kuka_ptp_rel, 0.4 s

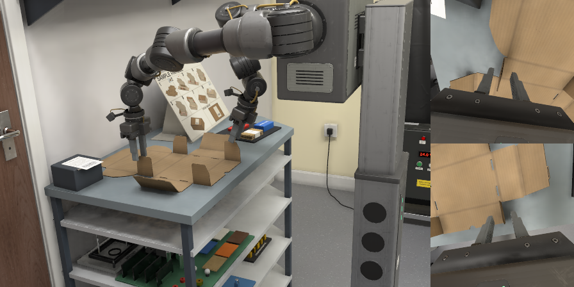R joints 90 4 -128 130 -73 -42 38, 396 -126 90, 37 0 -93, -2 -100 -1, 37. L joints 85 -8 -130 36 -62 28 -39, 644 97 74, -3 0 -100, -2 -100 0, 36. Torso joints 810. Base. Camera -297 1376 628, 43 -84 -32, -90 -44 -5

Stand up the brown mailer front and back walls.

R: PTP_REL {A1 -2.34, A2 -0.67, A3 -0.77, A4 -2.69, A5 0.30, A6 -1.30, A7 -1.33}
R: GRIP(23.9)
L: PTP_REL {A1 -1.43, A2 -1.81, A3 -2.19, A4 -3.50, A5 0.86, A6 2.08, A7 -0.29}
L: GRIP(24.1)
